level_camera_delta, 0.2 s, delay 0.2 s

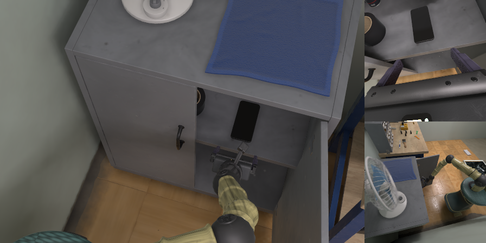R 147 1406 597, 21 70 69, 96 -1 -28, 110. Camera 1968, -1 89 45, 100 2 0

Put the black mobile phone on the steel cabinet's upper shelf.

R500502500
